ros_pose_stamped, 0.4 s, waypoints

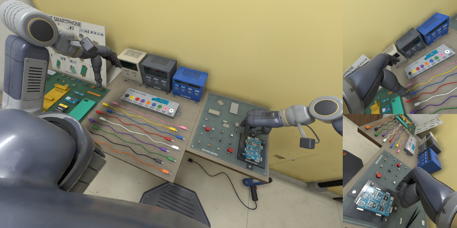R 446 -166 68, -1 0 -100, 7 100 0, 0, tips 22 44 81, 17 49 125, 6 44 75, -10 40 66, -22 39 60. L 391 393 235, 0 0 -100, -100 0 0, 96, tips 15 12 123, 21 -106 124, 4 -106 125, -13 -107 122, -28 -104 102. Base. Camera 100 28 571, 52 21 -83, 37 -93 0
right_pose: {position: {x: 0.4460, y: -0.1660, z: 0.0679}, orientation: {x: -0.035, y: -0.999, z: -0.001, w: 0.003}}
right_gripper: {position: 0.0000}
right_thumb: {thumb_x: 0.0216, thumb_y: 0.0444, thumb_z: 0.0805}
right_index: {index_x: 0.0170, index_y: 0.0486, index_z: 0.1248}
right_middle: {middle_x: 0.0060, middle_y: 0.0438, middle_z: 0.0747}
right_ring: {ring_x: -0.0101, ring_y: 0.0402, ring_z: 0.0660}
right_little: {little_x: -0.0222, little_y: 0.0389, little_z: 0.0597}
left_pose: {position: {x: 0.3906, y: 0.3925, z: 0.2353}, orientation: {x: 0.707, y: -0.707, z: 0.000, w: 0.002}}
left_gripper: {position: 0.0960}
left_thumb: {thumb_x: 0.0150, thumb_y: 0.0120, thumb_z: 0.1231}
left_index: {index_x: 0.0211, index_y: -0.1057, index_z: 0.1242}
left_middle: {middle_x: 0.0040, middle_y: -0.1062, middle_z: 0.1253}
left_ring: {ring_x: -0.0125, ring_y: -0.1069, ring_z: 0.1215}
left_little: {little_x: -0.0282, little_y: -0.1044, little_z: 0.1022}
base: {forward: 0.0000, left: 0.0000, turn_left: 0.000}

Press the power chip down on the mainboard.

right_pose: {position: {x: 0.4126, y: -0.1953, z: 0.0599}, orientation: {x: -0.297, y: -0.955, z: 0.002, w: 0.000}}
right_thumb: {thumb_x: 0.0213, thumb_y: 0.0442, thumb_z: 0.0799}
right_index: {index_x: 0.0170, index_y: 0.0475, index_z: 0.1247}
right_middle: {middle_x: 0.0058, middle_y: 0.0435, middle_z: 0.0749}
right_ring: {ring_x: -0.0103, ring_y: 0.0401, ring_z: 0.0657}
right_little: {little_x: -0.0221, little_y: 0.0388, little_z: 0.0593}
left_pose: {position: {x: 0.3895, y: 0.3919, z: 0.2361}, orientation: {x: 0.707, y: -0.707, z: 0.000, w: 0.001}}
base: {forward: 0.0003, left: -0.0002, turn_left: 0.001}
